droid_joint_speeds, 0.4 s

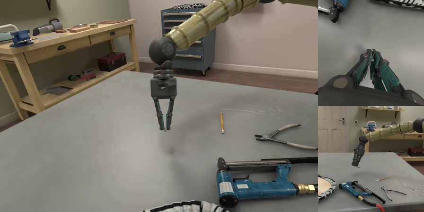R joints 109 44 50 73 -49 -58 -65, 917 -364 107, 12 34 -93, 97 -23 4, 8. Torso joints 518. Camera 1031 197 481, -15 -87 -47, -97 22 -9

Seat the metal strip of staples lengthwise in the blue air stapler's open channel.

[0.08, 0.30, -0.01, 0.38, 0.38, 0.20, 0.66, 0.94, 0.000]
